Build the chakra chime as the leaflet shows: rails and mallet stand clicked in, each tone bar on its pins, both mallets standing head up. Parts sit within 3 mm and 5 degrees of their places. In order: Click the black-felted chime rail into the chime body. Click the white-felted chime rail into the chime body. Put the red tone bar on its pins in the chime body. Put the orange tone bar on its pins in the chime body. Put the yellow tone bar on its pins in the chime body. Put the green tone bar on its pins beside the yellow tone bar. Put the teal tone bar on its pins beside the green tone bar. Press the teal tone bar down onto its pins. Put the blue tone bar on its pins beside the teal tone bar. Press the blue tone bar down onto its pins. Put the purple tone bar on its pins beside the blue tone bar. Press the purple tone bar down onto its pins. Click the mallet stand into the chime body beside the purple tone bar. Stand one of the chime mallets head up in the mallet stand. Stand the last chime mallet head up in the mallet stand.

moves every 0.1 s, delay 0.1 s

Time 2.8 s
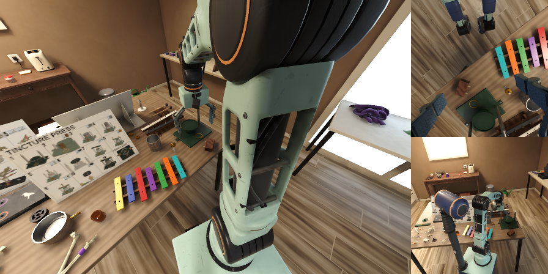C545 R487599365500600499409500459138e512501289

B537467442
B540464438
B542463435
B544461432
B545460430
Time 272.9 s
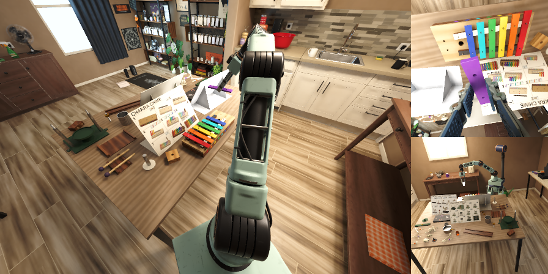C545 R520588438456587523454500411027e530530337

hold
hold
R501506502
R501513504500501500500
R502524507500502500500
R503532510500502500500
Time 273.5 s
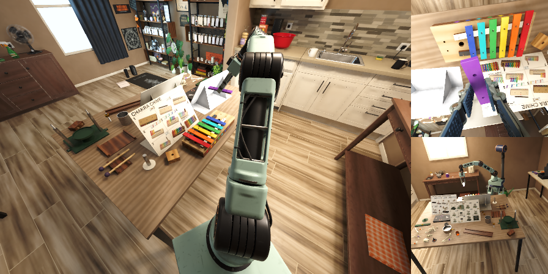C545 R521592439457587523453500412027e530532338

R504541513500503500500
R505547514500503500500
R504549514501503500500
R504549514501504500500
R504549512501504500500
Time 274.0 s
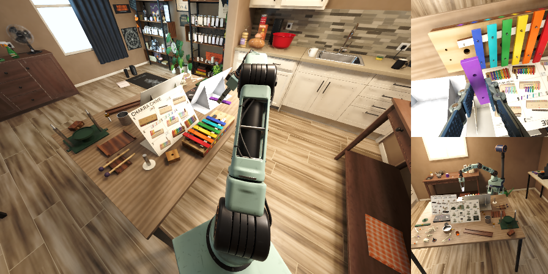C545 R523617446458587525448499414027e532542345

R504549511500504500500
R503544510500503500500
R502537508501502500500
R502526505501502500500
R501516502
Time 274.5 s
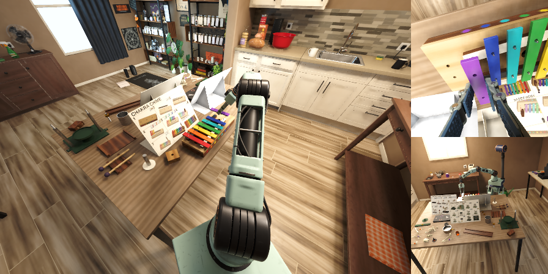C545 R525641452459587527444499417027e534554351

R500507501500501500500
R500502500
hold
hold
hold
R499501499
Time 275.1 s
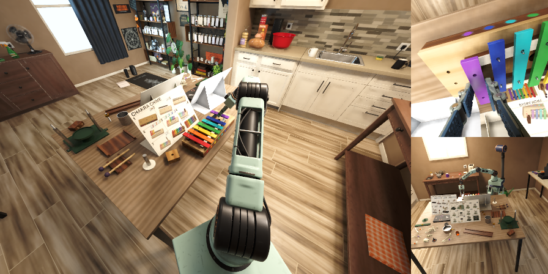C545 R525644452459587528443499418027e534555351

R498503498
R498506498501500501500
R499508499
R500510499
R500510500
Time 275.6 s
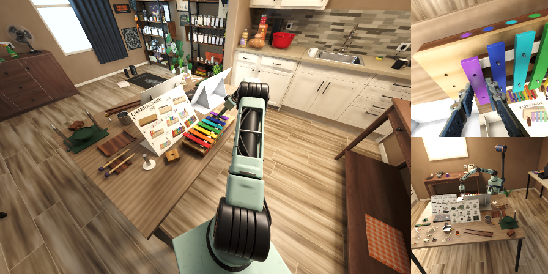C545 R524647451458586529443499418027e534555351

R500508500
R501505500
hold
R500500500
hold
R500500500
R500500500500500500510
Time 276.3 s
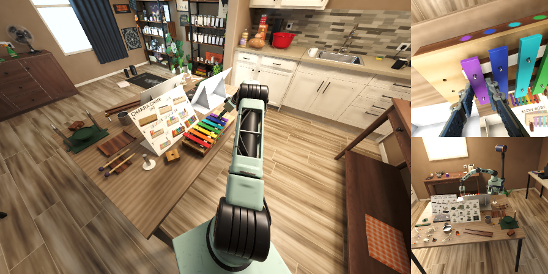C545 R524650451458586529443499418027e535556352

R500500500500500500507
hold
hold
hold
R500496499
R499491498499500500500
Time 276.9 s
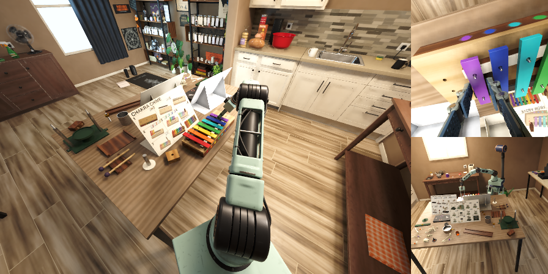C545 R524650451458586529443499418034e535556352

R496486494498503500500
R492484490497506499500e485476492
R484482482496509498500
R476483473493512498500
R478487471493515498500
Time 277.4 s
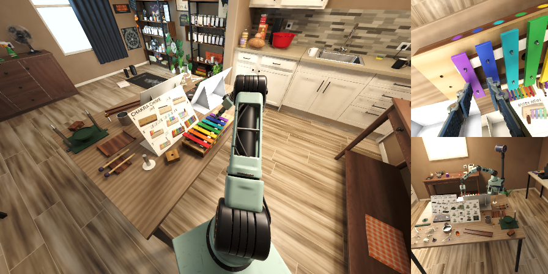C545 R520643447462588529436497423034e529546348

R476493469493516498500
R475495468493516497500
R474496468494516497500
R474498468494517497500
R475498468494517497500
